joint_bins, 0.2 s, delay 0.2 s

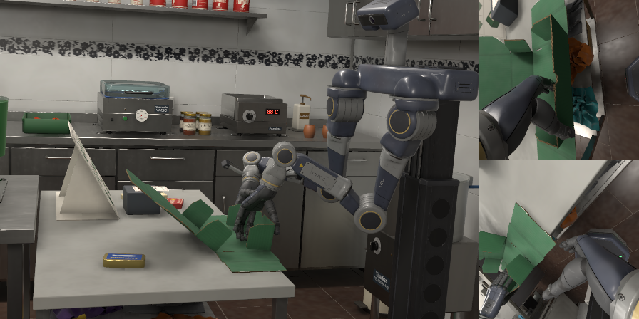R joints 93 22 -55 83 68 -107 60, 368 -297 31, 11 99 -8, 30 -11 -95, 96, tips 15 -12 123, 21 106 124, 4 107 125, -13 107 122, -28 104 102. L joints -64 26 42 100 -18 -97 -45, 421 29 37, 2 42 -91, -55 76 35, 96, tips 16 8 123, 21 -102 125, 3 -107 126, -13 -107 122, -28 -104 102. Torso joints 606. Base. Camera 1003 1803 544, -27 -95 -16, -96 27 5

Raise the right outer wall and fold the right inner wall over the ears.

127 131 134 145 135 122 135 254 128 128 128 128 128 128 128 128 128 128 128 128 128 128 128 128 128 128 128 128 128 128 219 128 128 128 128 128 128 128 128 128 128 128 128 128 128 128 128 128 128 128
